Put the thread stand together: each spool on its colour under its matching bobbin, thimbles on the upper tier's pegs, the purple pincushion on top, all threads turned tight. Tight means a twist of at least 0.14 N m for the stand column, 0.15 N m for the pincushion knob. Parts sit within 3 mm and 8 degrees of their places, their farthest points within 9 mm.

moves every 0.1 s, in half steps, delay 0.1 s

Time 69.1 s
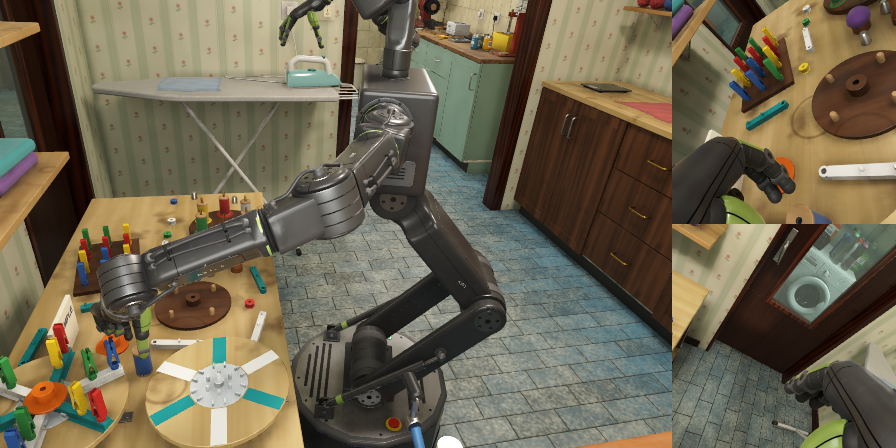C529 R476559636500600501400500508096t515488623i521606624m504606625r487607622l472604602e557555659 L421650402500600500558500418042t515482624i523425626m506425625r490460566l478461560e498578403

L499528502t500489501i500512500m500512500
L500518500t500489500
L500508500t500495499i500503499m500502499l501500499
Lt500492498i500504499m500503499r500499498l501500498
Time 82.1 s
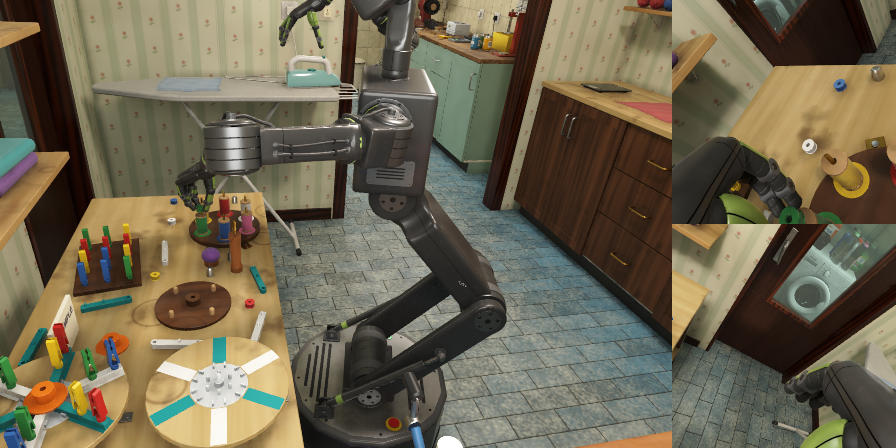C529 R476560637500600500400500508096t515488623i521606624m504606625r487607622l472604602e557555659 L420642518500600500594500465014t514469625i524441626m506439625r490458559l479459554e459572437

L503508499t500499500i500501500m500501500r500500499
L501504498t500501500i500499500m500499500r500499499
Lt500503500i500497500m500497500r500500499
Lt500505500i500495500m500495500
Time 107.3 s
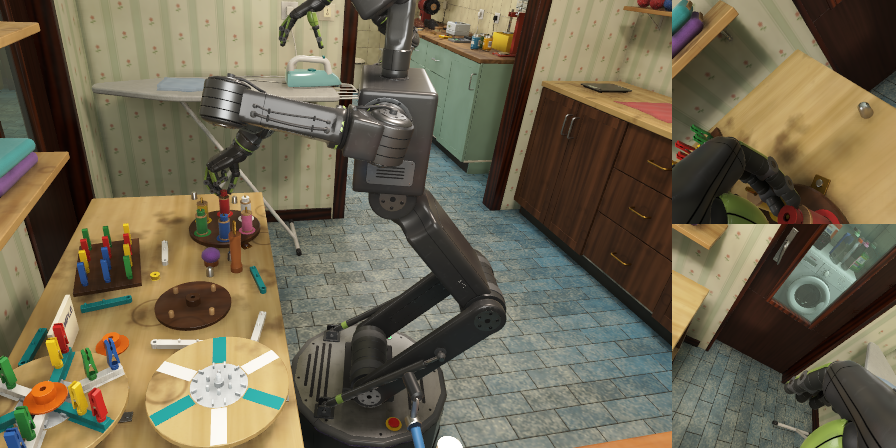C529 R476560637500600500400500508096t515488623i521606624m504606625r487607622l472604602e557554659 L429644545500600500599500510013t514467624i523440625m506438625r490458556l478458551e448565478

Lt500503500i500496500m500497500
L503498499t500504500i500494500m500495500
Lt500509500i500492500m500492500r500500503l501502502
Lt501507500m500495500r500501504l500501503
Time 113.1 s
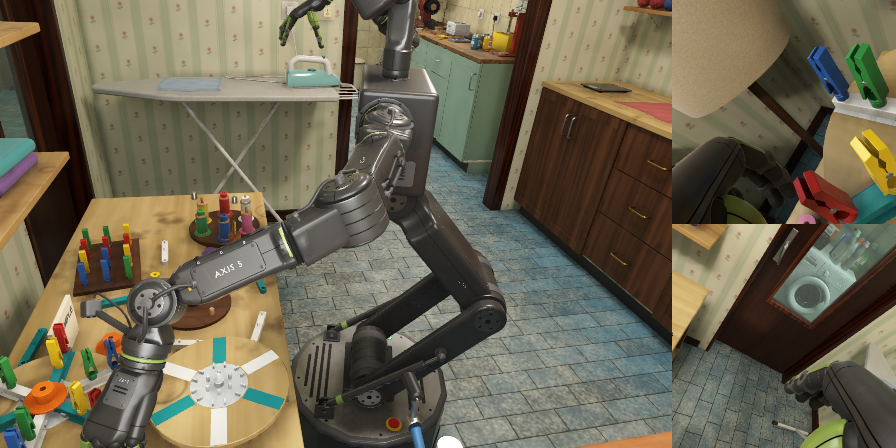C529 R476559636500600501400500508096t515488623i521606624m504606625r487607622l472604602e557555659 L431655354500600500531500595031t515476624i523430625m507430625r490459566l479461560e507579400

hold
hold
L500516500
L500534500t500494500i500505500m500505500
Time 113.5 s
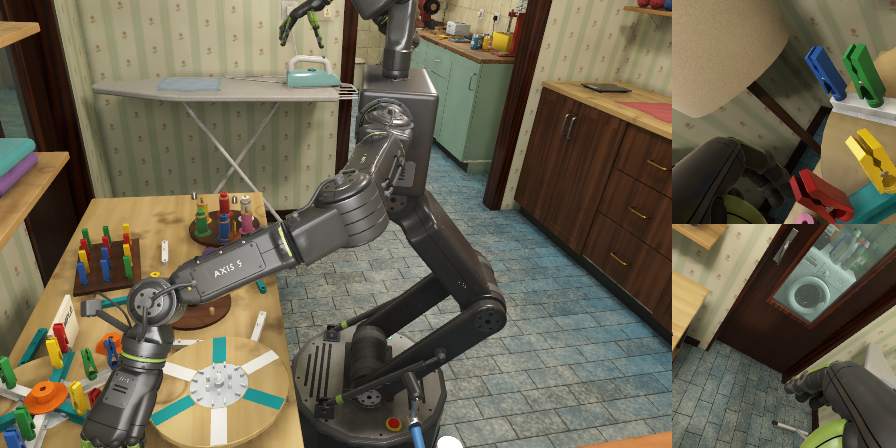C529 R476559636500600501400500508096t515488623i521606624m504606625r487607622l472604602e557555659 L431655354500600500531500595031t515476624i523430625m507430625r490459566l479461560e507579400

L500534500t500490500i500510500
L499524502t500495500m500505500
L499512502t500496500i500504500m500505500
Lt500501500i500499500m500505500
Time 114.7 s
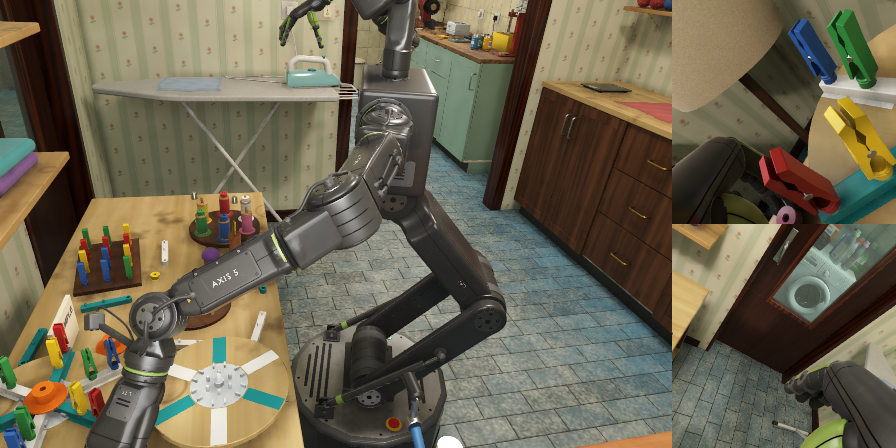C529 R476559636500600501400500508096t515488623i521606624m504606625r487607622l472604602e557555659 L431660354500600500531500595013t515466624i523441625m506437625r490460561l479460556e504580401

L500414500l500500498
L499400502r500499497l500499498
L501396504t500493498m500504498l500499498
L502396518t500492497i499503499r500499498l500499498
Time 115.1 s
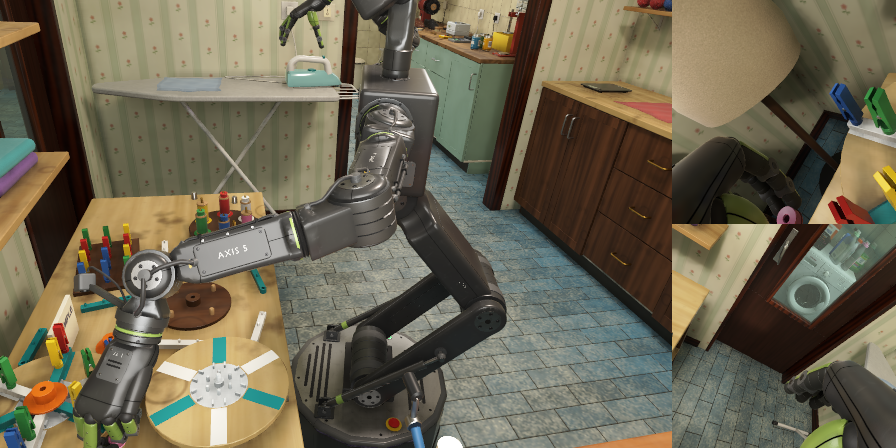C529 R477559636500600501400500508096t515488623i521606624m504606625r487607622l472604602e557555659 L431638354500600500531500595013t515467624i524441625m506437625r490459558l479459553e511578399

L505404535t500490497i499504499m500505498
L505428563500504500500t500491497r499499499l500499499
L508454587500506500500t500490497m500506498r499499499
L509478601500508500500i499505498
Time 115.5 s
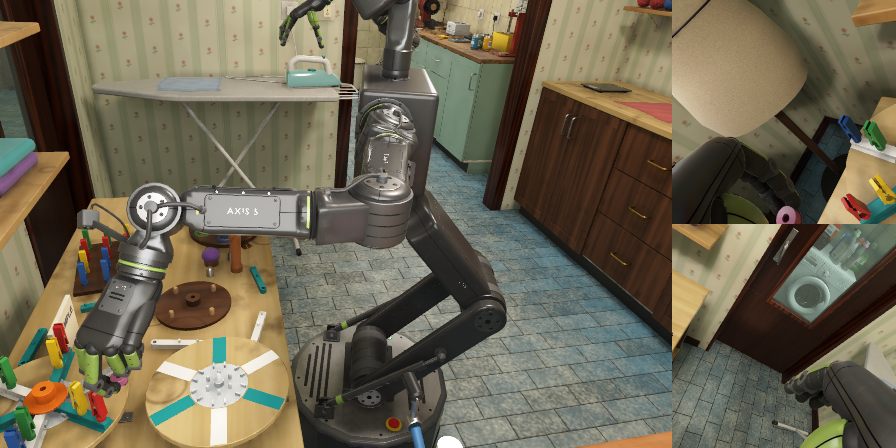C529 R477559636500600501400500508096t515488623i521606624m504606625r487607622l472604602e557555659 L432622367499600500533500594012t515467624i523441625m506437625r490458557l478458551e517578398

L510494605500508500500
L509502607501508498500
L509504609501508498500
L509504609503506499500
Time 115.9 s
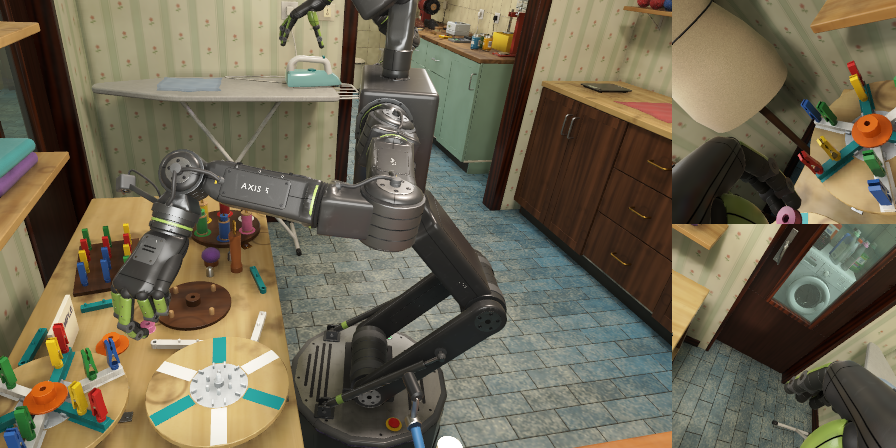C529 R477559636500600501400500508096t515488623i521606624m504606625r487607622l472604602e557555659 L435621390499600499539501592012t515467624i523441625m506437625r490458556l478458551e519578398

L509504607503506499500
L511504608501508498500
L510504610501508498500
L509502607503508499500
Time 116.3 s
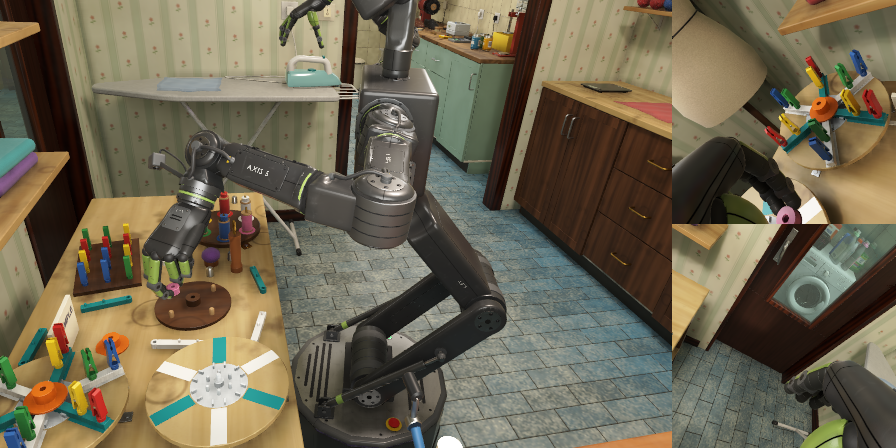C529 R477559636500600501400500508096t515488623i521606624m504606625r487607622l472604602e557555659 L437621410499600499543501590012t515467624i523441625m506437625r490458556l478458551e516578398

Re498500499 L509502607503508499500e450480510
L509502607501506498500e440472513
L510500605500506500500e431470522
L510504605503508499500
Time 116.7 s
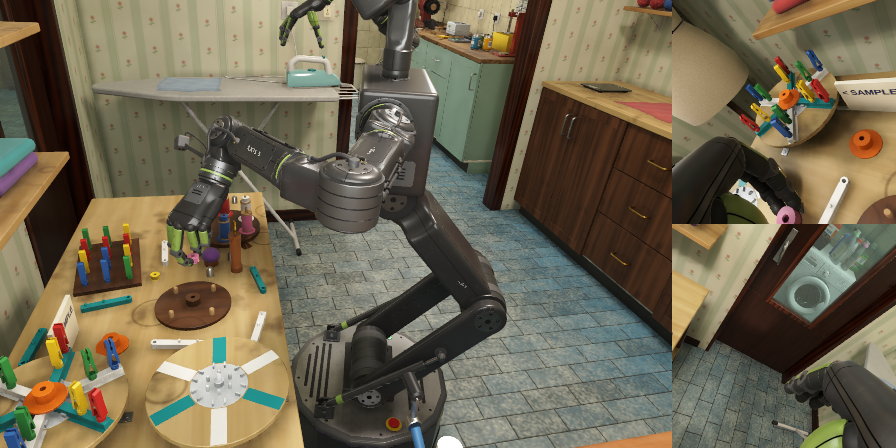C529 R477559636500600501400500508096t515488623i521606624m504606625r487607622l472604602e557555659 L439621434499600499548501588012t515467624i523441625m506437625r490458556l478458551e505574401

L510502605503508499500
L510500605501506498500
L510500605501506498500t499492498i500503499m500505498r500499499e411468556
L510502605503508499500t499491497i500504499m500506498e414454570
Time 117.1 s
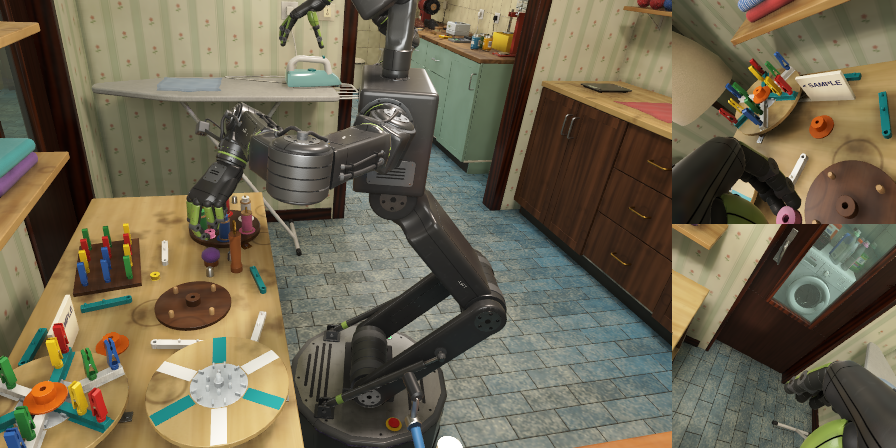C529 R476559637500600501400500508096t515488623i521606624m504606625r487607622l472604602e557555659 L441622458499600500552501585012t515467624i523441625m506437625r490458556l478458551e487568409

L511500603500508500500e418440584
L511500603500508500500t500490497e426430597
L511500603503506499500e437434607
L511500603503506499500e445450608
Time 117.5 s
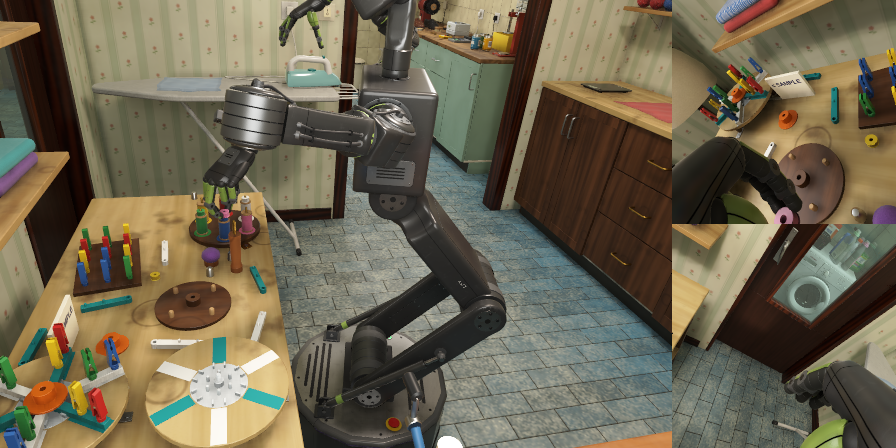C529 R476560637500600501400500508096t515488623i521606624m504606625r487607622l472604602e557555659 L443622481499600500557501582011t514466623i524444624m507437626r490457556l478458551e469555428

L513500602500508500500e452466613
L512500604500508500500e464464617
L511502601502508501500e473472613
L509512594502512501500i499500500m499508497e476496600
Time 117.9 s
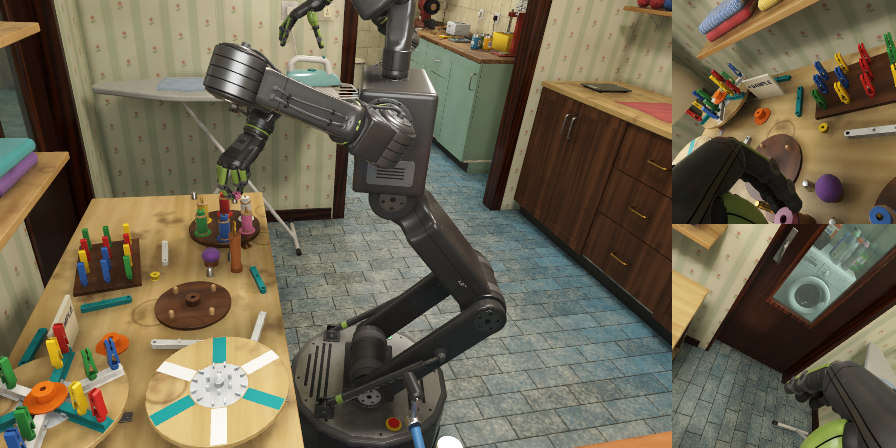C529 R476559637500600501400500508096t515488623i521606624m504606625r487607622l472604602e557555659 L446622505499600499561501579010t514466623i524444624m507437626r490457556l478458551e458546453

L509526584501516498500e479516586
L507544564501520498500e478536564
L506558544502522501500e478548545
L505554523502520501500
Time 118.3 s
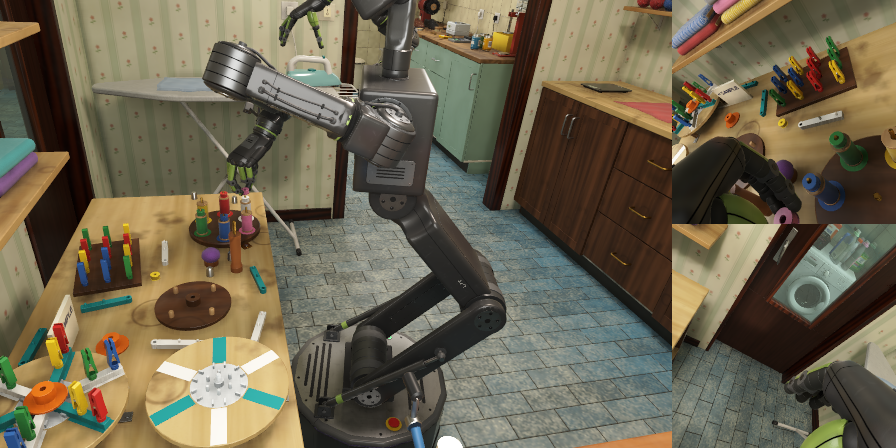C529 R476560637500600501400500508096t515488623i521606624m504606625r487607622l472604602e557554659 L447632523500600499572501569010t514465623i523443624m506437626r490457556l478458551e452551475

L504540508502514501500
L502520501
L501504498500502500500
hold
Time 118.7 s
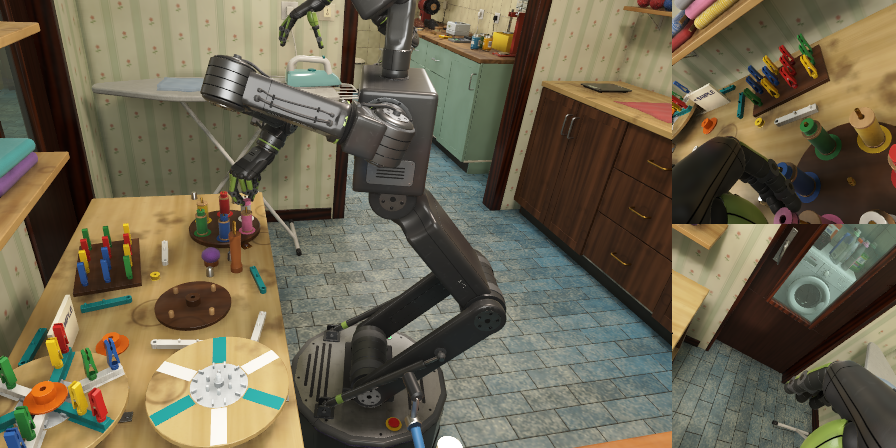C529 R476560637500600501400500508096t515488623i521606624m504606625r487607622l472604602e557554659 L448638524499600500577501564010t514465623i523443624m506437626r490457556l478458551e451555476

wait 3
L501500496
L502500494
hold
hold
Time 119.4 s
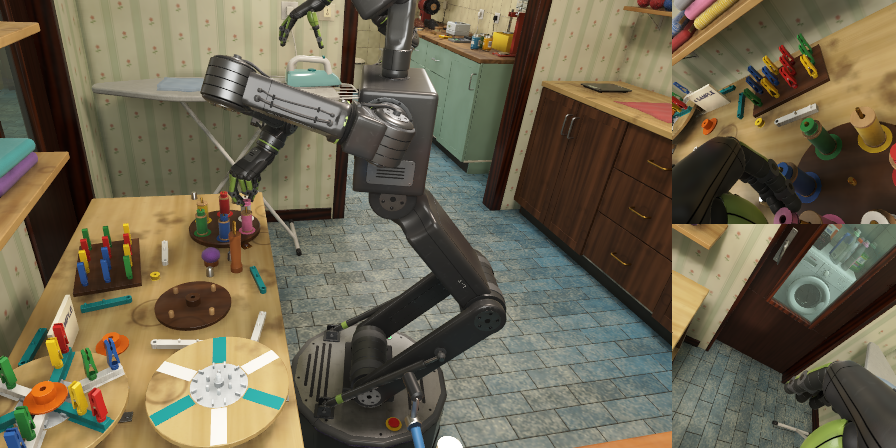C529 R476560637500600500400500508096t515488623i521606624m504606625r487607622l472604602e557555659 L448638524500600500577501564010t514465623i523443624m506437626r490457556l478458551e451555476

hold
L497502503
L495508507
L498514506
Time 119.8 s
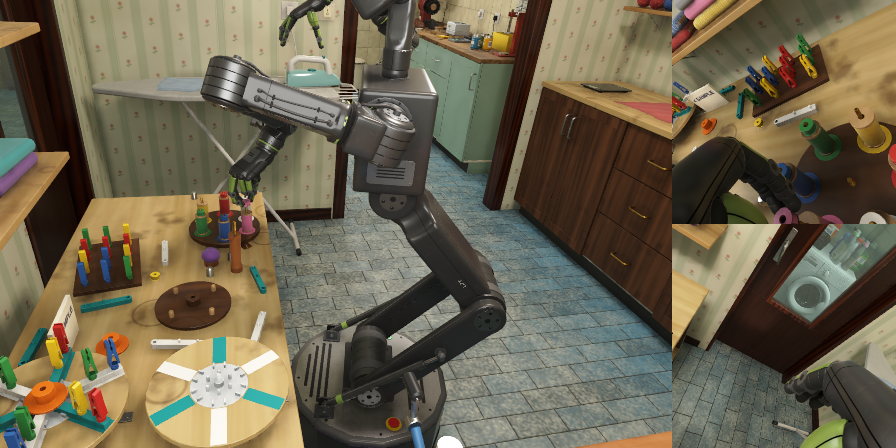C529 R476560637500600500400500508096t515488623i521606624m504606625r487607622l472604602e557555659 L447639525500600500577501564010t514465623i523443624m506437626r490457556l478458551e450556477

L500518500
L501520498t500492498m500509496
L501518498502500501500t500494499i500501500m500507497
L501512498t500498500m500502499
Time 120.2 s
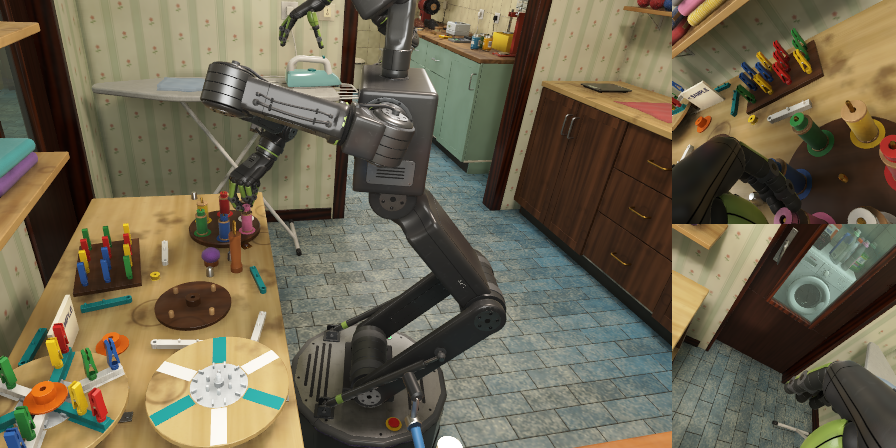C529 R476560637500600500400500508096t515488623i521606624m504606625r487607622l472604602e557555659 L447643525500600500577500564011t514466624i523443624m506437625r490457556l478458551e450559478

Lt500501500i500499500m500499500
L501500498t500503499i500496500m500496500
Lt500505499i500494500m500495500
Lt500509500i500488501m500492500r500502504l501502503
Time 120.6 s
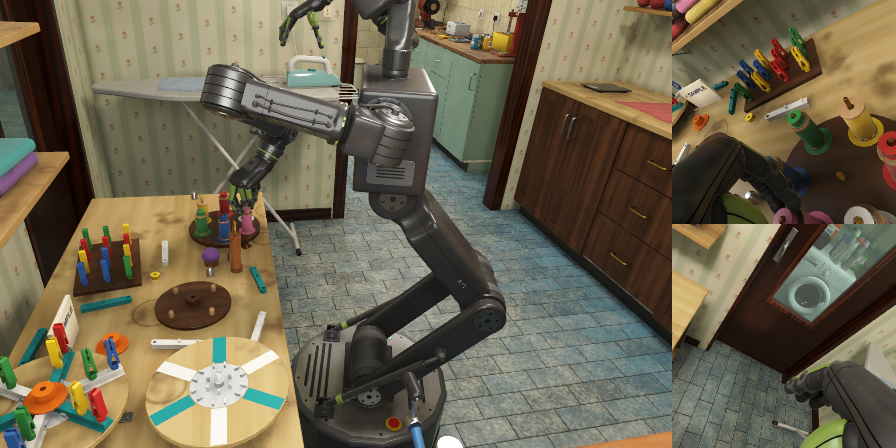C529 R476560637500600500400500508096t515488623i521606624m504606625r487607622l472604602e557555659 L447644525499600500577500564017t514469623i523440624m506434625r490457556l478458551e449559478

Lt500507501m500496500r500501504l500501503
Lt501505501i501493501r500502507l500501504
Ll500501502
L501496498r500500504l501502504
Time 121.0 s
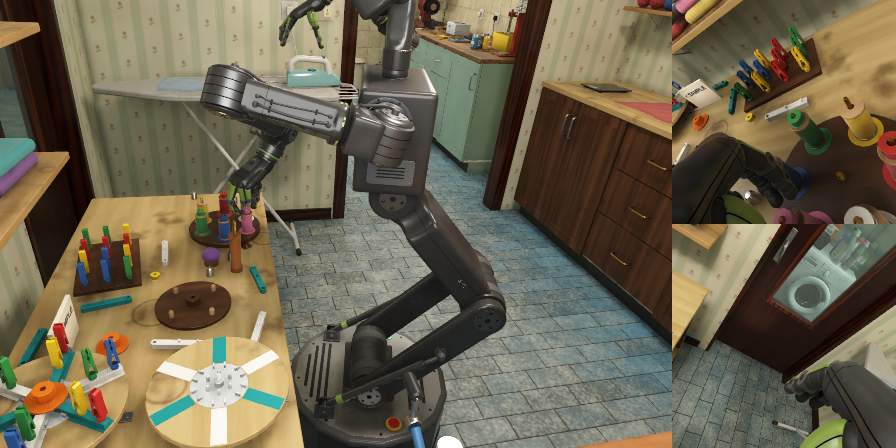C529 R476560637500600500400500508096t515488623i521606624m504606625r487607622l472604602e557555659 L447644525499600500577500564031t515476624i523431626m506429625r490459561l478459555e449559478

L499482496r500500502
L495468490r500500502l501501503
L481460474r500500502
L468460459500498500500r500500502l500500502
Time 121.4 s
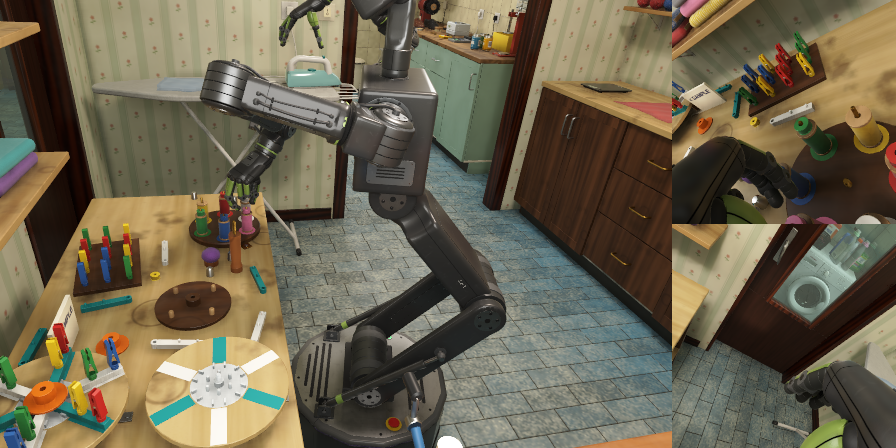C529 R476560637500600500400500508096t515488623i521606624m504606625r487607622l472604602e557555659 L445638522499600500577500564031t515476624i524431626m506429625r490459565l479461559e451556474

L466472457500484500500
L470490458500470500500e505494474
L463502453500464500500e503500473
L452506443500464500500
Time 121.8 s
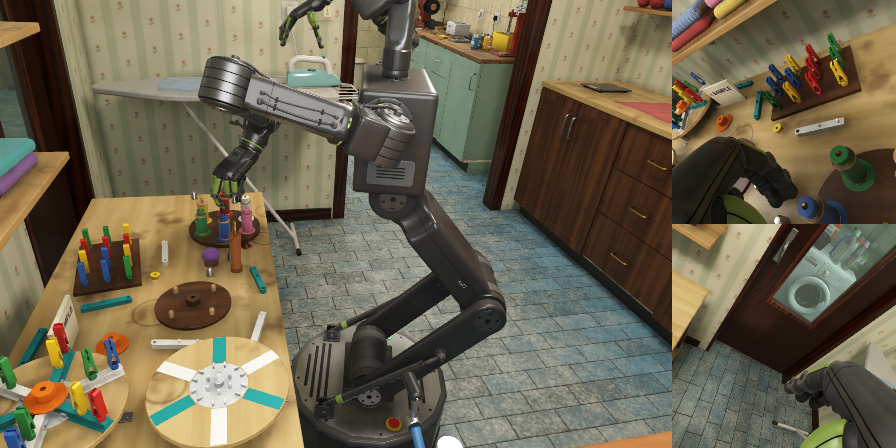C529 R476560637500600500400500508096t515488623i521606624m504606625r487607622l472604602e557555659 L437635513500600500563500577031t515476624i524431626m506429625r490459566l478461560e452554465

L446510430500464500500
L442512425500466500500
L440512424500466500500
L442512425500464500500
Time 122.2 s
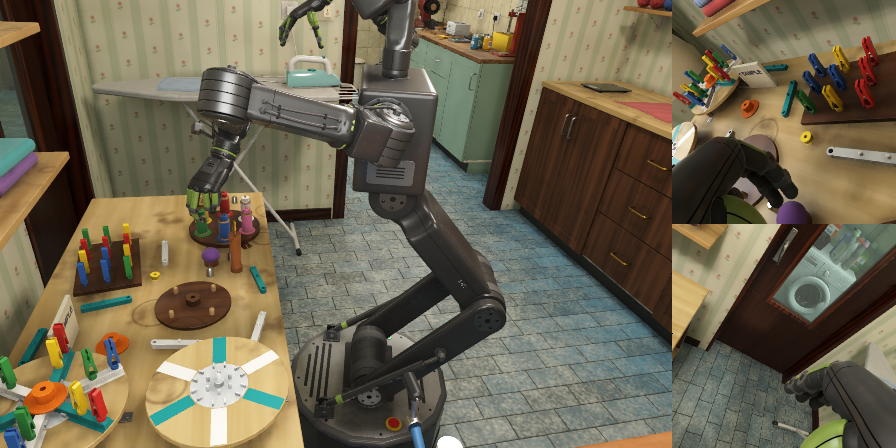C529 R476560637500600501400500508096t515488623i521606624m504606625r487607622l472604602e557555659 L424638497500600500540500592031t515476624i524431626m506429625r490459566l478461560e453557455

L443514425499464502500e504514476
L444514430499464502500e503510484
L451512440499466502500e499518491
L462512451500466500500e498520495
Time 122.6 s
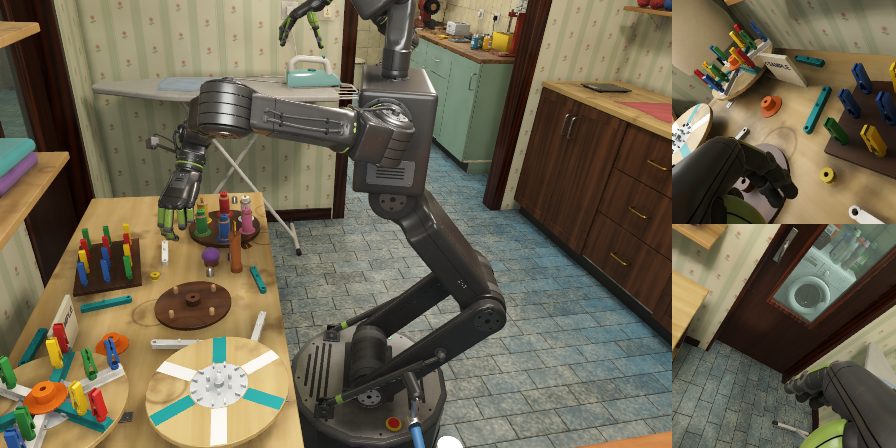C529 R476560637500600500400500508096t515488623i521606624m504606625r487607622l472604602e557555659 L412641482500600500514500599031t515476624i524431626m506429625r490459566l478461560e454561451

L467518455500468500500
L470528460499470502500
L474538465499470502500
L481546474500472500500
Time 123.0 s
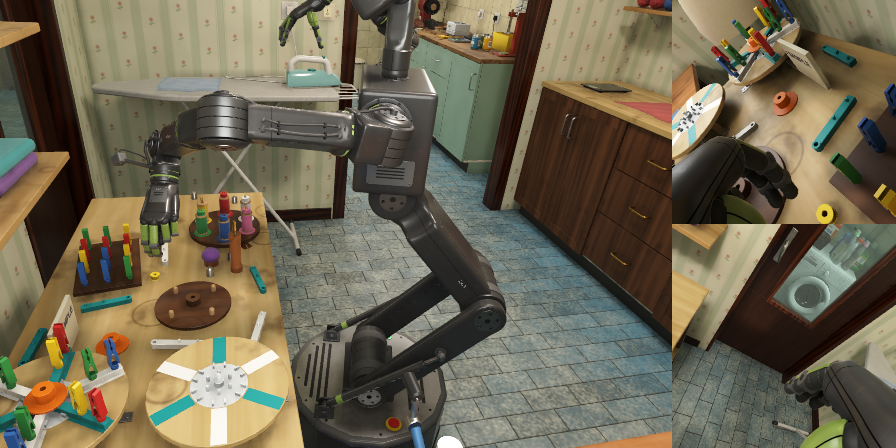C529 R476560637500600500400500508096t515488623i521606624m504606625r487607622l472604602e557555659 L405648473500600500489500599031t515476624i524431626m506429625r490459566l478461560e452568452

L490538486500480500500
L498526495499486502500
L501512496
hold
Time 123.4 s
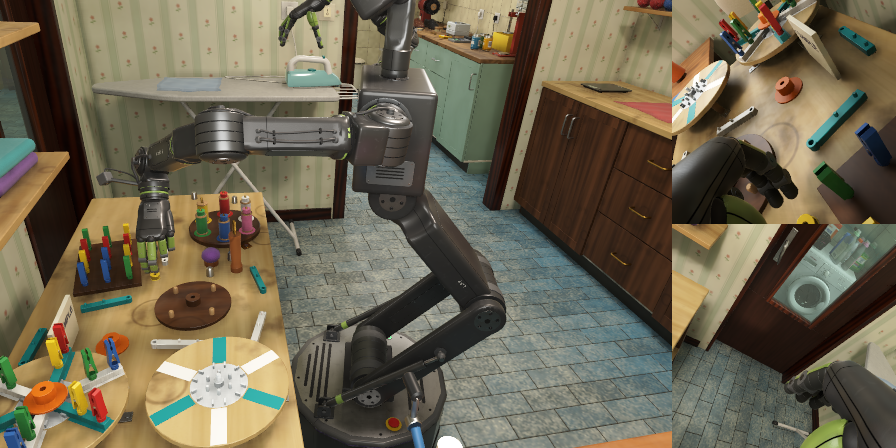C529 R476560637500600500400500508096t515488623i521606624m504606625r487607622l472604602e557555659 L403654471500600500478500597031t515476624i524431626m506429625r490459566l478461560e451573454

hold
hold
L501516498
L503532499t500495500i500506500m500506500
L503532499m500510500
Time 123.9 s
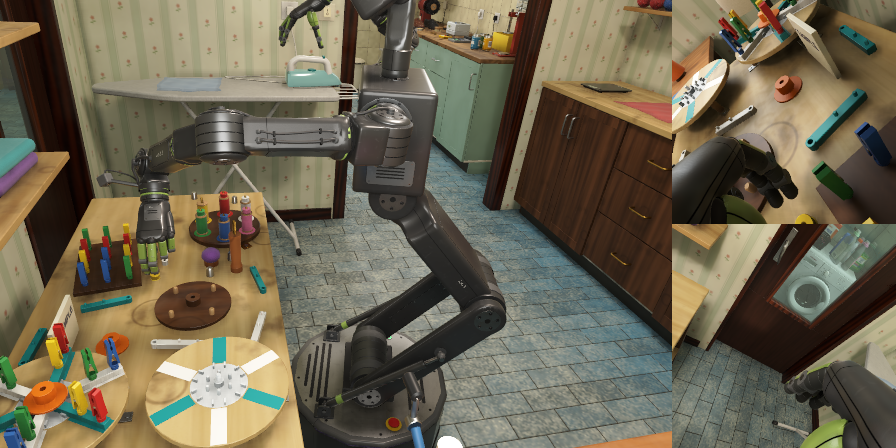C529 R476560637500600500400500508096t515488623i521606624m504606625r487607622l472604602e557555659 L403656471500600500478500598031t515476624i524431626m506429625r490459566l478461560e451574454

L501524498i500507500m500505500
L501512498t500496500i500505500m500506500
L503502499t500496500
Lt500496500
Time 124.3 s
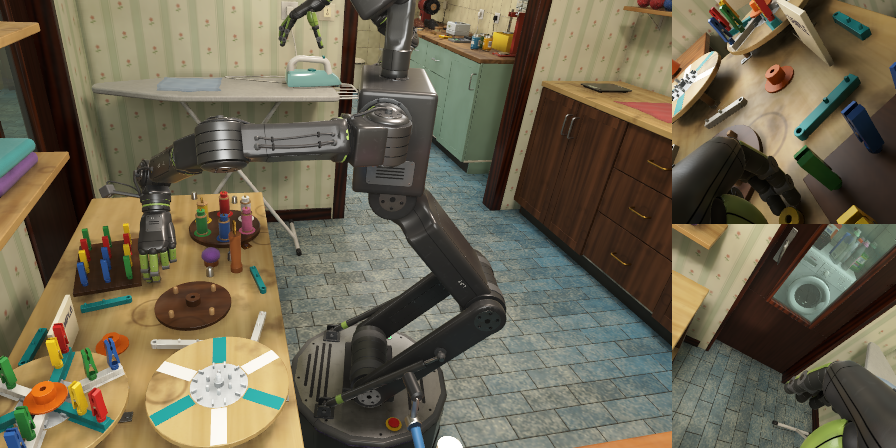C529 R476560637500600500400500508096t515488623i521606624m504606625r487607622l472604602e557555659 L403661471500600500478500598017t515471624i524438626m506438626r490459566l478461560e450578456

Lt500499499i500502499m500501499
Lt500496498i499504498m500503498r500500499l501500499
Lt500491497i499506498m500505497r500500497l501500497
L501496498i499504499
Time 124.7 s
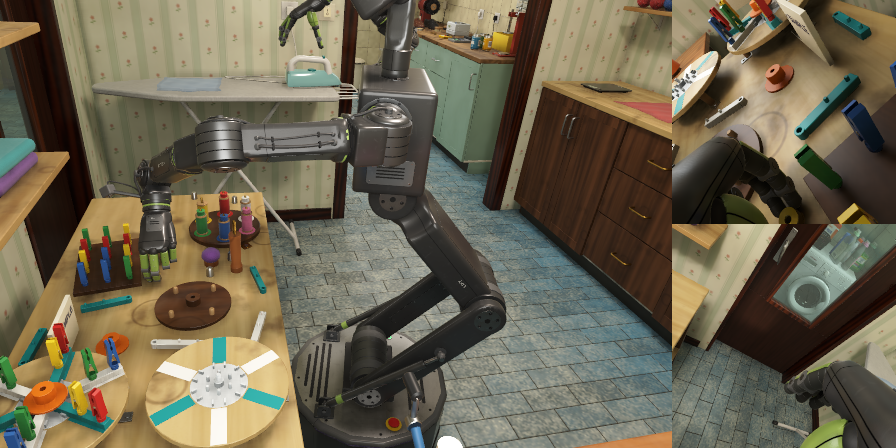C529 R476560637500600500400500508096t515488623i521606624m504606625r487607622l472604602e557555659 L404661471500600500478500598015t515470624i524441625m506439625r490459566l479461560e450578456

L503482499t500494499i500503500m500503499r500500497
L503464503r500500497l501500497e501476498
L505444515e501460503
L508432530t501493499i499503499m500504499r500500497
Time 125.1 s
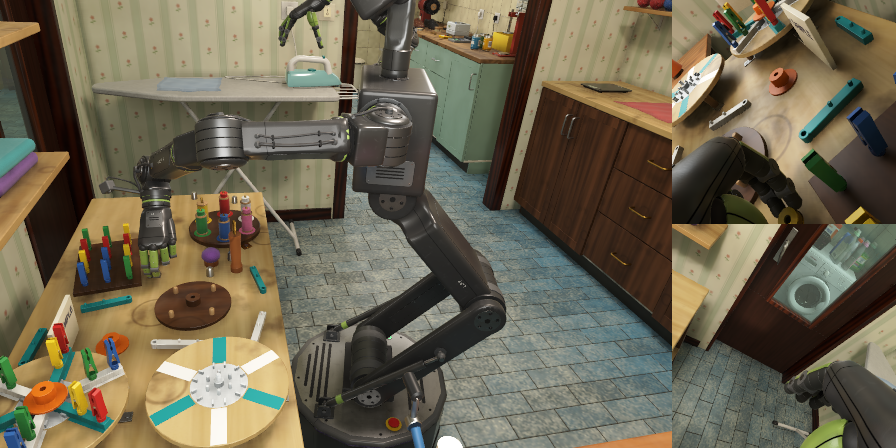C529 R476560637500600500400500508096t515488623i521606624m504606625r487607622l472604602e557555659 L404656472500600500478500598014t515469624i524442625m506439625r490460562l479461556e450573455

L510440537500510500500m500505499r500500497l500500498
L511456542500522500500
L511470542500530500500
L510478544500534500500t500494498m500503498r500499498l500499499
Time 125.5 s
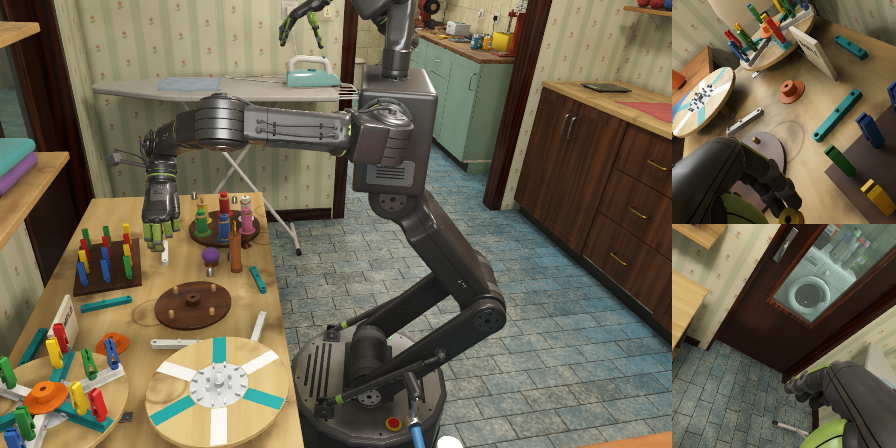C529 R476560637500600500400500508096t515488623i521606624m504606625r487607622l472604602e557555659 L406645481499600500489500599013t515469624i523442625m506440626r490460559l479461553e451566457

L513480555501536498500t500495499i500502500m500503499r500499499
L515480567501536498500t500496499m500502499r500499500l500498500e498478529
L517478572502536501500r500499501l500499501e496478535
L519478574500536500500r500500502l500500502e498480537
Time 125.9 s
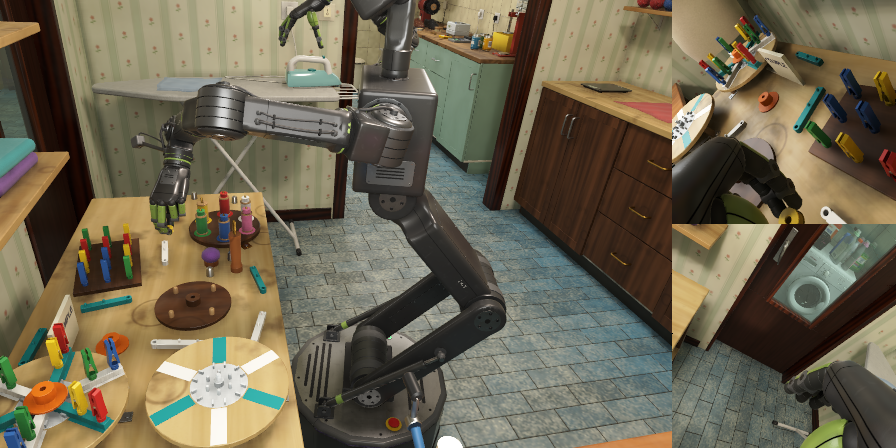C529 R476560637500600501400500508096t515488623i521606624m504606625r487607622l472604602e557555659 L408640495500600500516500599014t515469624i524442626m506440626r490459558l479460553e450562463

L517478574500536500500
L517480574500536500500t500497499i500501499
L517480572502536501500t500498499m500502499r500500502l500500501
L516480569502536501500l500500502
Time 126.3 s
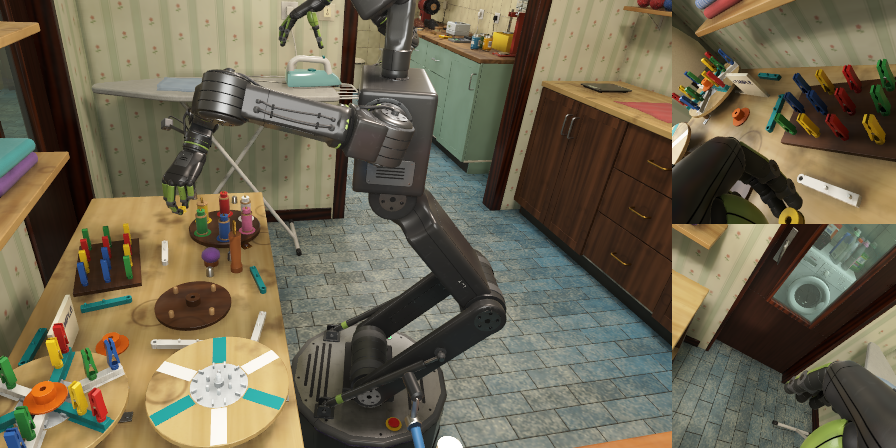C529 R476560637500600501400500508096t515488623i521606624m504606625r487607622l472604602e557555659 L412636512500600500543500590014t515470624i524442626m506440626r490459560l478460555e450559471

L513484560500536500500t500495499
L511488546500536500500t501492498i499503499m500503499l501500500e503484522
L510492533502532501500t501491498m500504499r499500498l501500498
L508496526502526501500r499500497
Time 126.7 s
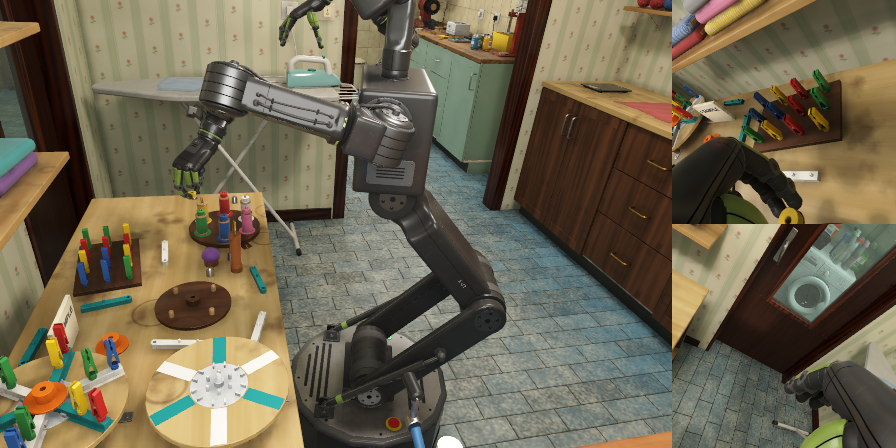C529 R476560637500600500400500508096t515488623i521606624m504606625r487607622l472604602e557554659 L414633524500600500566500575014t515469624i524442625m506439625r490459562l479460556e450556476

L508502530500514500500i499504499l500500498
L510508539r500499497l500499498
L510518533t500493498
L506524519502500501500t500494499i500503499
